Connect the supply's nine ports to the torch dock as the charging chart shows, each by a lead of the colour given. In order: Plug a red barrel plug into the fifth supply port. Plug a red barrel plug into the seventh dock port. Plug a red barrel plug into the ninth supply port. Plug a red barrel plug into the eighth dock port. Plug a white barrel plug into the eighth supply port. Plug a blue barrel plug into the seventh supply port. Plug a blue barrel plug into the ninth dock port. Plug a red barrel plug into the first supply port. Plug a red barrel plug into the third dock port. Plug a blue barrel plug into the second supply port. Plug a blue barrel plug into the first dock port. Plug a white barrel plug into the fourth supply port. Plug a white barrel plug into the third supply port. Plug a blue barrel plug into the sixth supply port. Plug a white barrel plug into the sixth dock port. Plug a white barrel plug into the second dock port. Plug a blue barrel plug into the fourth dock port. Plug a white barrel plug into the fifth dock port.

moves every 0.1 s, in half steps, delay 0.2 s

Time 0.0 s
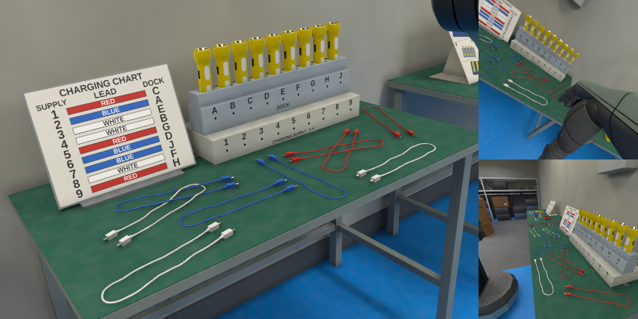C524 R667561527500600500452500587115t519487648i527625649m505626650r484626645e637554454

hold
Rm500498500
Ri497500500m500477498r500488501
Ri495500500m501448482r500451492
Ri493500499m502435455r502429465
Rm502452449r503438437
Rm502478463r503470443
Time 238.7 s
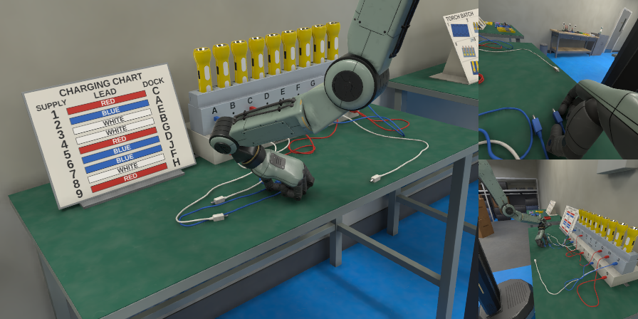C524 R524651536509591541597500478013t523533628i524577630m508553589r487548580e552562474

Rt501513495i502489495m500500496r500500496
Rt501511497i502491497m500500496
Rt501508497i502492497r500500497
Rt501510495i501490495m500500496r500501497
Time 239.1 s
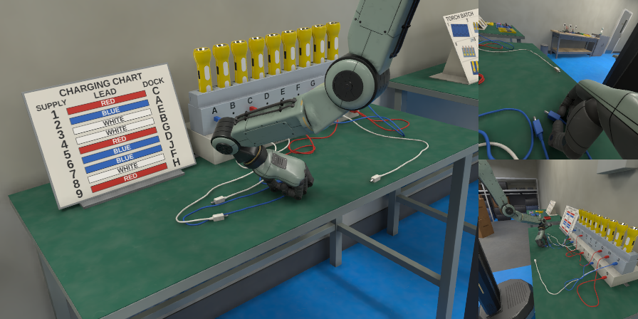C524 R525651536510591541598499478001t523541626i525569628m508553584r487548575e552562475

Rt501512494i501488493m500500496r500501497
Rt502514493i502486492r500501497
Rm500500497r500501497
Rt502518491i503482491m500501497
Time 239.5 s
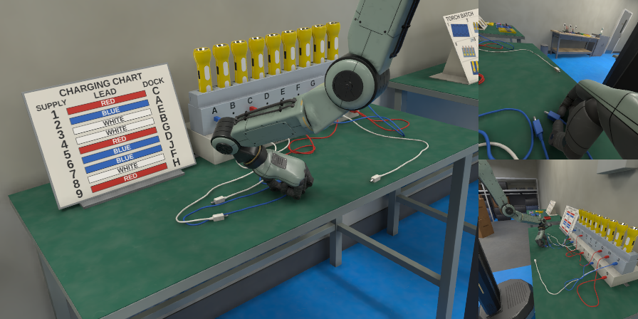C524 R525651536510591541598499478000t523541627i525569628m508553579r487549571e552562475

Rr500501498
Rt502519491i503482490r500502498
hold
hold
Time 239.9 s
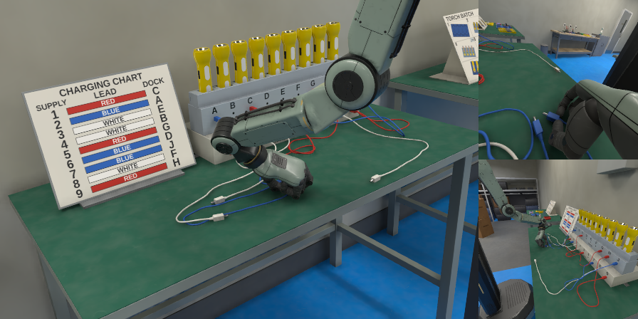C524 R525651536510591541598499478000t523541627i527568630m508554576r486551568e552562474

R502502499t501513494i501488493
Rt501503499i501497499r500499500
R503502501500500500500t500500499i501500500
Rt500499500i501501500
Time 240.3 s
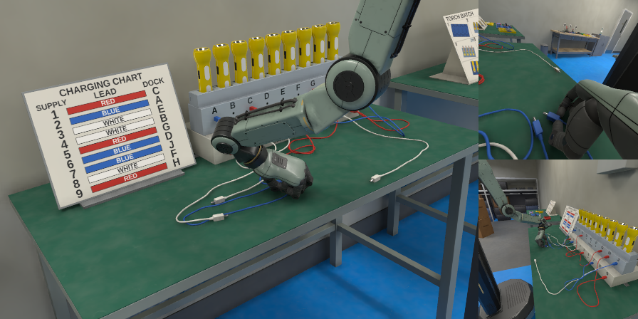C524 R525651536509591541598500478001t523541628i525568630m508554576r486552567e552562474

R502502499t500499500
Rt500499500i500501500
Rt500496500i500504500
Rt499494501i499507500m500499505r500499505
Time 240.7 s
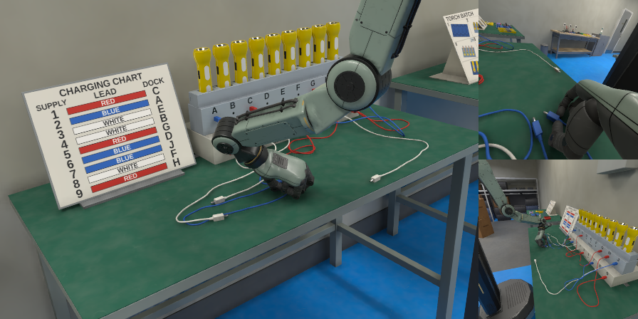C524 R525651536509591541598500478003t523540627i526569630m508554576r486551567e553562474

Rt499493502m500499507r500497507
Rt499494502i498504500m500500507r500498510
Rt499495502m500500507
R499502503t499496502i499501501m500500507r500500505
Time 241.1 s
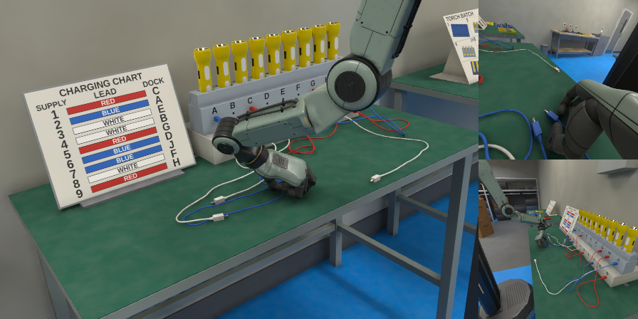C524 R525651536509591541598500478009t523536627i525576630m508553581r487549572e553562474

R499502509m500499506r500500503
R498502513t499497502i499499501
R497502511t500502501i500496500
R498504507
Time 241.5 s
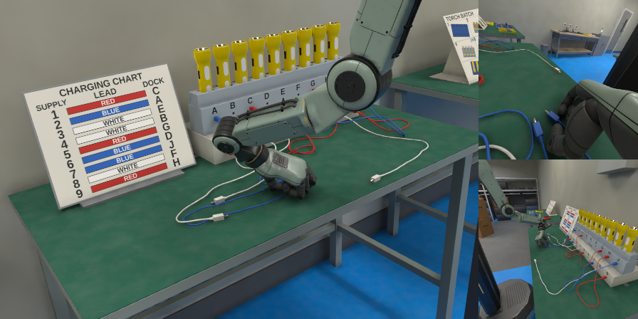C524 R525651537509591541598500478012t522534628i524577631m508552589r487548579e553562474

Rt501503501
Rt501503501
Rt501503501
Rt501503501
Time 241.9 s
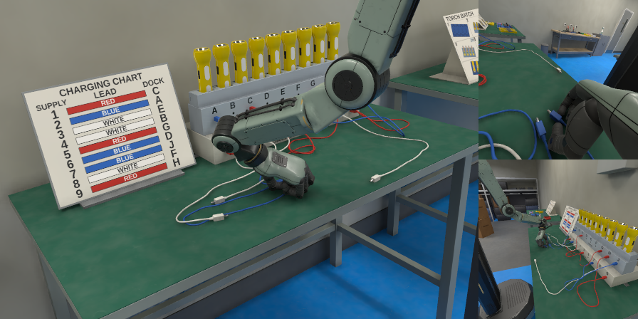C524 R525651538509591541598500479007t522537628i524573631m508552589r487549580e552562475

Rt501502499i501496498
Rt501509496i502489495m500500497r500500497
Rt502514494i503485493m500500496r500500496
Rt501509497i502492497
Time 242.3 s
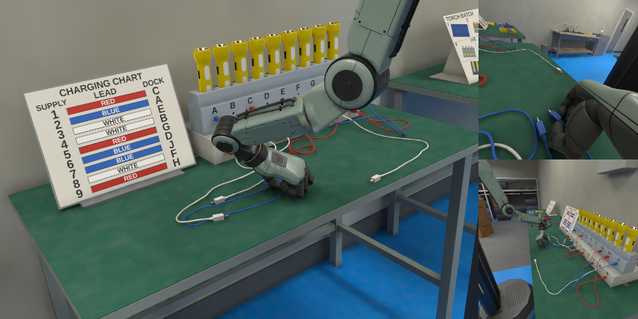C524 R525651538509591541598500479004t523539628i524571630m508552589r487549580e552562475

Rt500504499i500496499m500500496r500500497
Rt501509497i501492497m500500496r500500497
Rt502516492i502486492m500500496r500500497
Rt502518491i503484490m500500496r500501497
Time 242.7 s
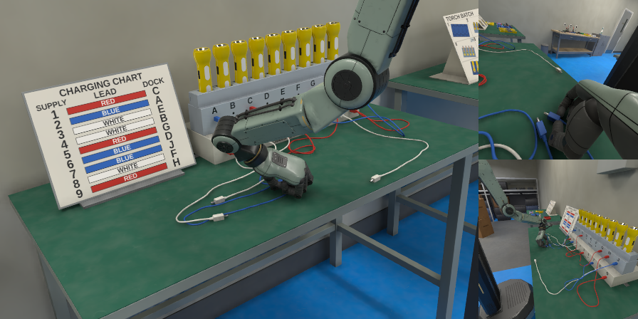C524 R525651538509591541598500478000t523541627i525568629m508552585r487549575e552562475

Rt503520490i503482489m500500496r500501497
Rr500501497
Rm500501497r500501497
Rr500501497
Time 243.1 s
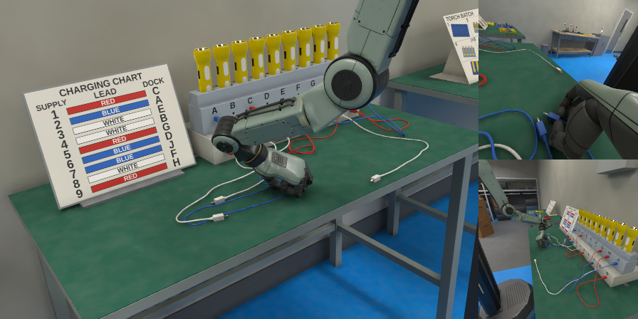C524 R525651538509591541598500478000t522541627i526568630m508552579r487550571e552562475

R503490501
R503466501m500501499r500501499
R508438512t502516492i502485491m500501498r500501499
R518414528t502512495i501488494r500502499
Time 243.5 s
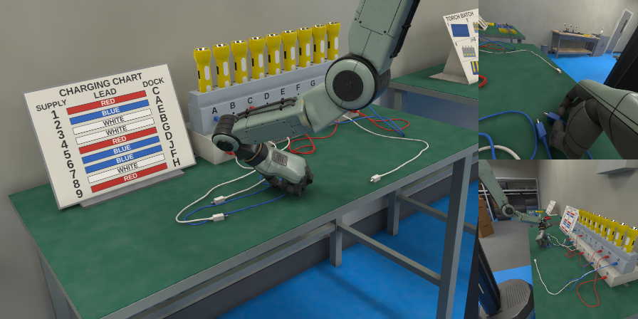C524 R525649538509591541598500478000t522541628i525568630m508553577r486551568e553562475

R533410550t502514494i501487493r500501499
R549424574t503515493i501485491
R559446592t504518490i504483489
R564464599t504520489i504481488m500500501
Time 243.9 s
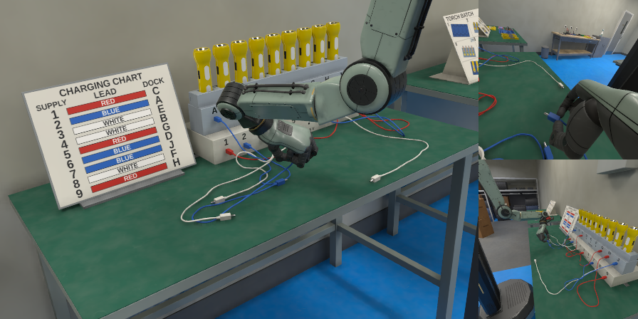C524 R530631546509591540598500479001t522542628i524568630m508554575r486552567e559564473

R561478596r500500501
R554488583
R544494565
R532496546
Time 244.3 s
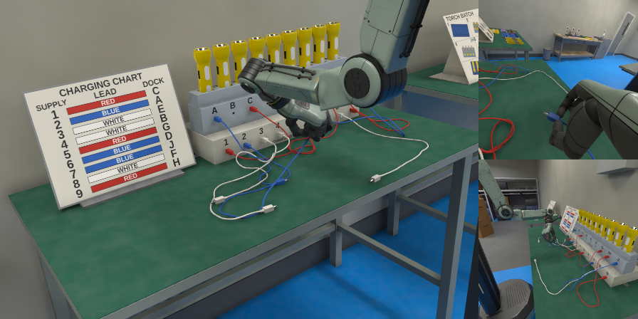C524 R542625565509591540598500478001t522542628i525568630m508554576r486552567e561563479

R518498528
Rt503518490i503483489
Rt503516492i503485491m500500499r500500499
Rt503512494i502488493m500500498
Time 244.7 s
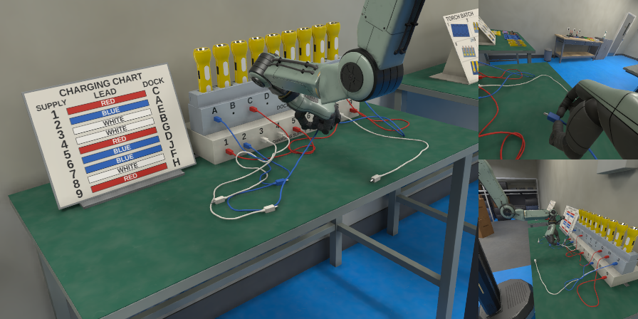C524 R550624576509591540598500478001t522542628i525568631m508554576r486552568e560562484

Rt503509496i502492495
Rm501500500
Rt502509496m500500501 B506500500
B518500500
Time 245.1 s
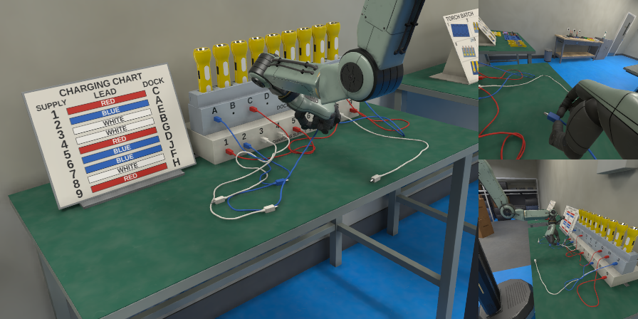C524 R550624576509591541598500478001t523541628i525568630m508554574r486552567e560562484

B531500500
R494504506 B537500500
B535500500
B524500500
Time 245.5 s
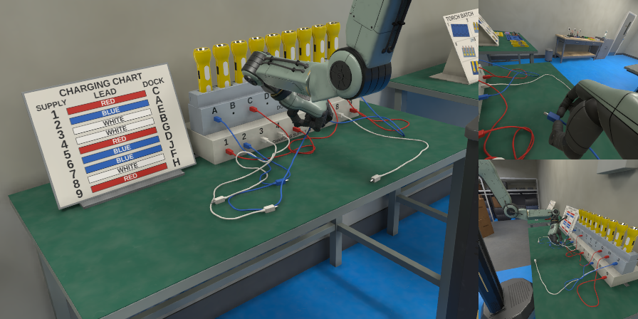C524 R543624582509591541598500479001t523541628i525568630m508554575r486552567e555562489

hold
hold
hold
hold
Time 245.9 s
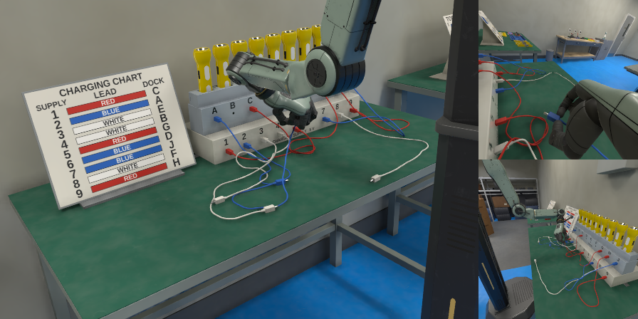C524 R536624588510591541598499478001t523541628i525568630m508554575r486552567e547562496

hold
hold
hold
hold
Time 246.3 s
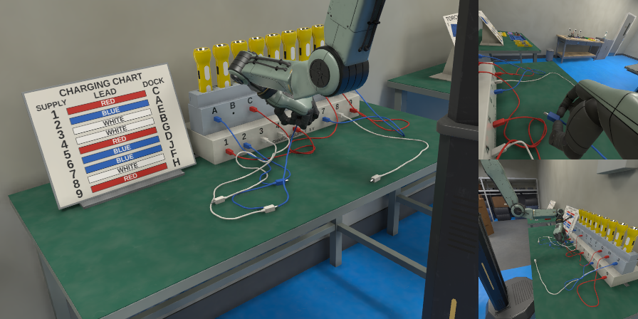C524 R536624588510591541598499478001t523541628i525568630m508554575r486552567e547562496

R519504506500488500500
R538512521500476500500
R560522537501464502500t502510496i501490495r500500501
R579528548501456502500t503512495i502489494
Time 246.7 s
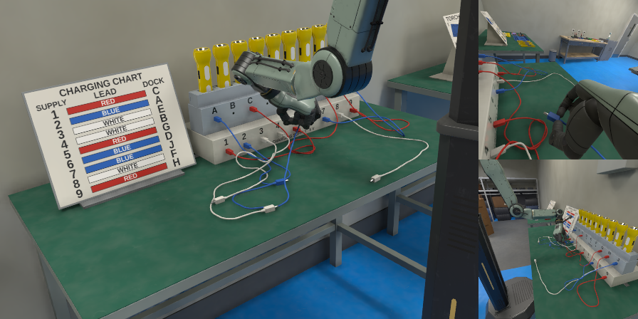C524 R538624588508591541598499482001t523541628i525568630m508554575r486552567e548562495

R585532554502452499500t503514493i503487492
R581534562504452499500t503517491i503484490
R570540574503452501500t503519490i502482489
R553544586503454501500i500481488
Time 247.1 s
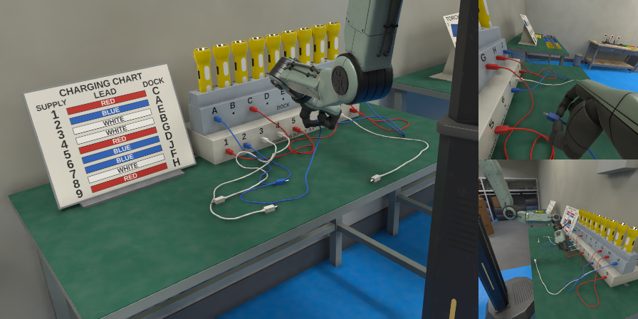C524 R553631598494591541599500513001t523542628i526568630m508554575r486552567e557565488

R527540584504464499500t504519490i501481488
R503532575504476499500
R489522556502488499500
R483512537
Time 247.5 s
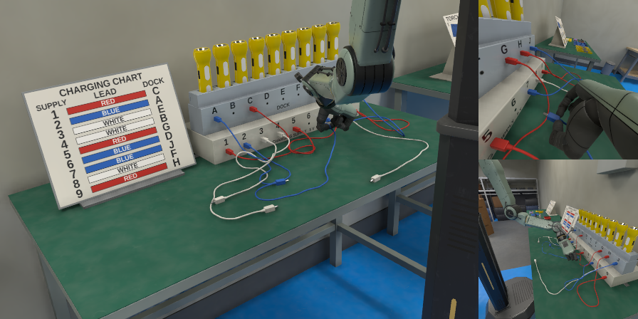C524 R564640616481591537589501545000t522542628i526568631m508554575r486552568e561563496

R487506519
Ri504482489
Rt504515492i503486491r500500499
Rt503510495i502490494m500500499r500500498
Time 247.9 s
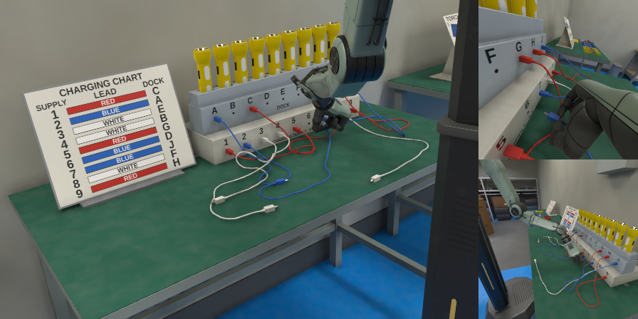C524 R561644625479591536587500549000t522542629i524568631m508554575r486552568e559560507

R498500501500498500500t503508496i502491495r500500499
R494500506500484500500
R488500514500466500500m500500501
R487498517500466500500t502510496r500500501
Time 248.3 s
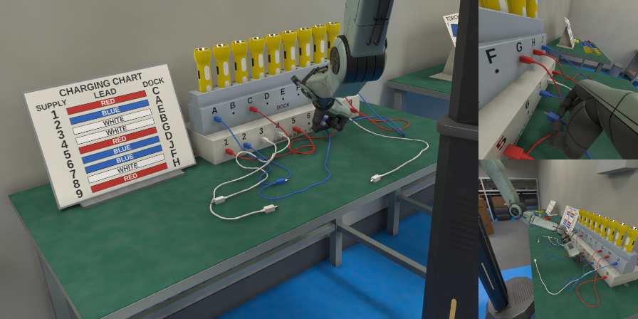C524 R560644625478591536586500551001t523541628i525568630m508554574r486552566e559560507

R487498519503482501500t502512494i502489493
R489500516t502514493i502487492
R490500514t502511495i501490494
R493498511t502509496i501492496
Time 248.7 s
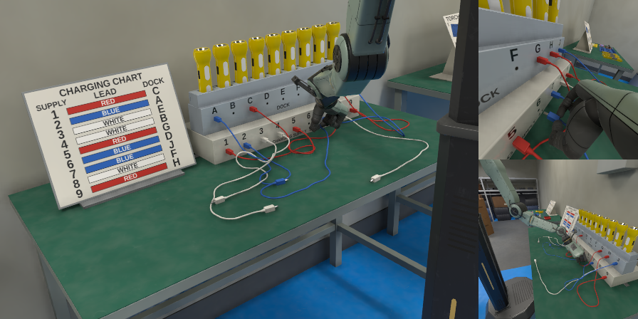C524 R557644628472590532575500566001t523541628i525568630m508554575r486552567e561559508

R496498506
R497500503
R497500505
R496498508
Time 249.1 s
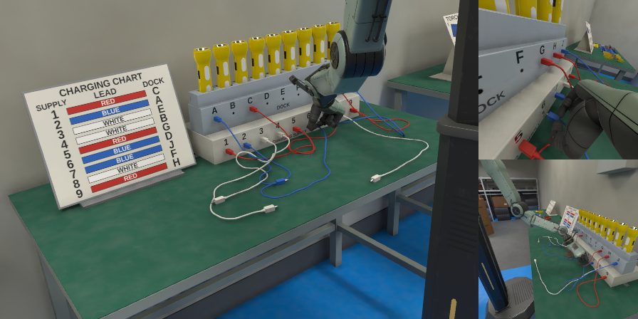C524 R556644630472590532575500566001t523541628i524568630m508554575r486552567e560558511

R494498508
R496498506
Rt503511495i502490494
Rt503513494i503488493
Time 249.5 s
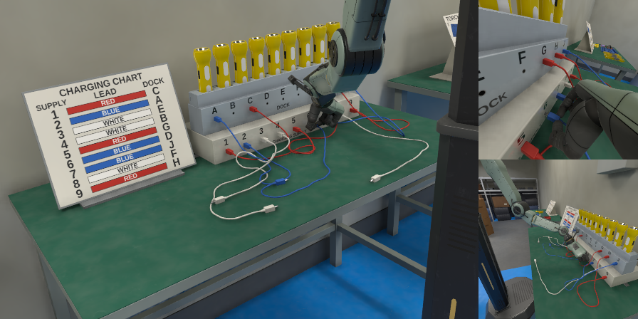C524 R555644631472590532575500566001t523541628i524568630m508554575r486552567e560557513

R497500503t503515493i503486492
Rt503517491i503484490
Rt503519490i502481488
Ri502480487
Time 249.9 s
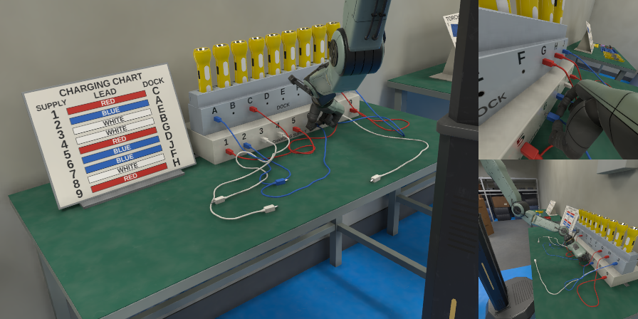C524 R556644632472590532575500566001t523542628i527569631m508554575r486552567e560557513

Ri503481487
Rt504519489
hold
R495500504500506500500
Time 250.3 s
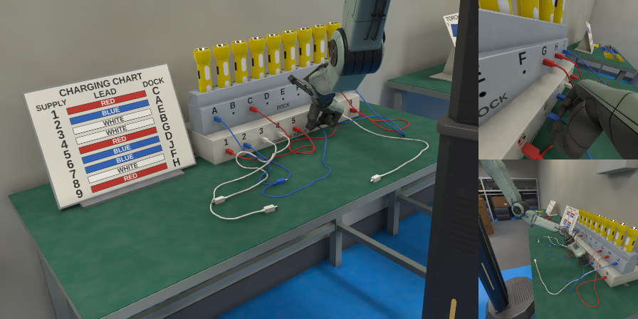C524 R555643632472590532575500566001t522542628i525568631m508554575r486552567e560557513

R490500508503520501500
R485498511503528503500
R486496515503518501500
R489494518
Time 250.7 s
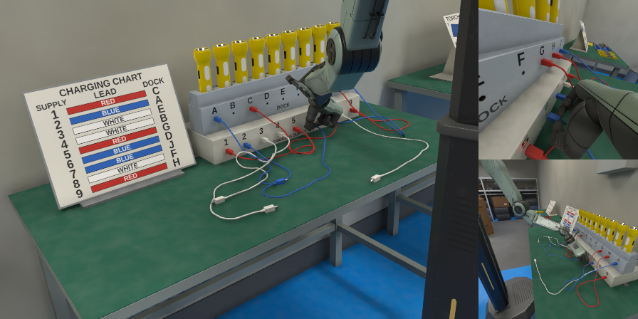C524 R554644632474590536581500559001t522542628i524568631m508554575r486552567e558556514

R490496520
R488496521
R489496516
R487494517
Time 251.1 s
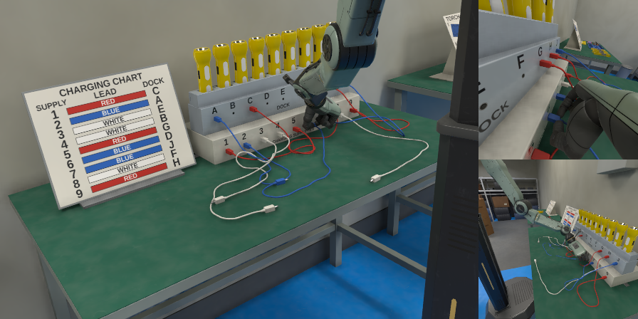C524 R554644633476589538584500554001t521542628i524569631m508554575r486552567e557555517

R485496518
R488498514t504519490i504481488
R494498506
R498498501
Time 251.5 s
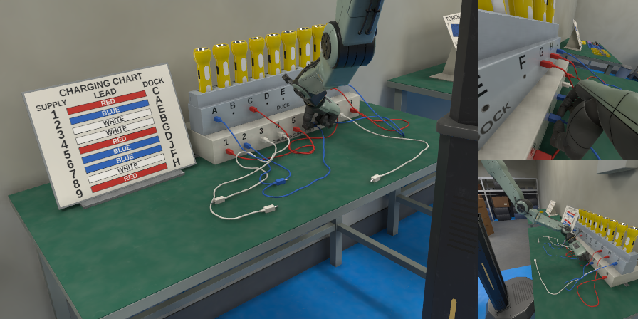C524 R553644634476589538584500554001t520542628i524569631m508554575r486552567e556554518

R497498499
hold
hold
R498498501t503517491i503482489
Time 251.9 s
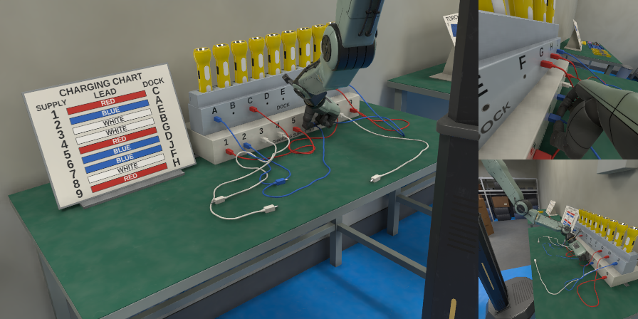C524 R553644634476589538584500554001t521542628i525569631m508554575r486552567e557555517

R499498498t501508496i501491495
R501498497t500499500i499500500
Ri500501500
Rt500499500i500501500
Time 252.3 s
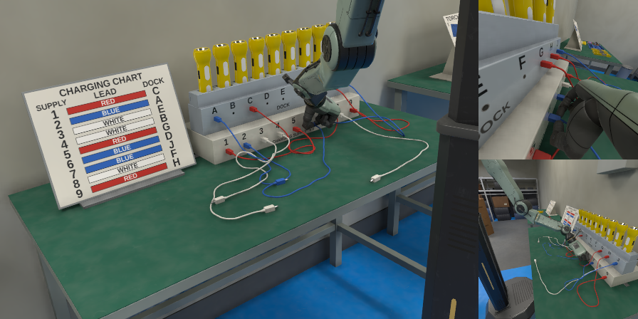C524 R553644634476589538584500554000t521542628i525569631m508554575r486552567e557555517

R501496497t500499500i500501500
R506482492t500498500i500502500
R510468484t500494500i499507499m500499502r500499502
R515458474500494500500t501493500i499508499m500499507r500497506
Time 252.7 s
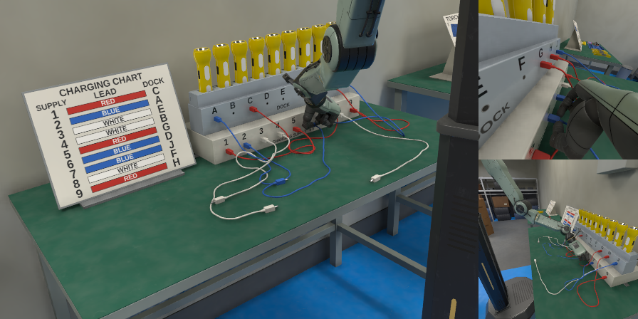C524 R554642633476589538584500555004t521540628i524571631m508554575r486552567e557555516

R519452467500488500500t501496500r500497508
R521452462500486500500m500500507r500497508
R527454453500478500500m500500507r500499506
R529454442500470500500m500499506r500500504
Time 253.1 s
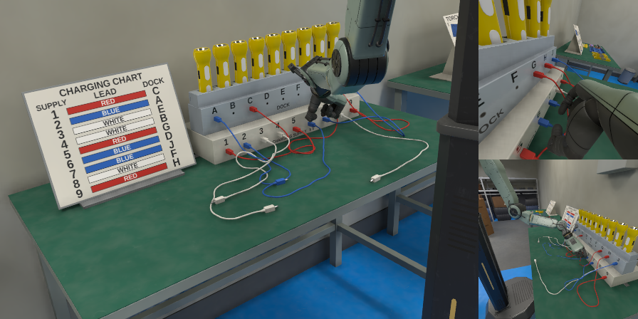C524 R557634628474589536581500558013t521534628i523578630m508553581r487550572e560560504

R530460438500468500500i500499500m500499505r500500503
R528468438500468500500
R528478438500466500500m500500501
R526484439500466500500
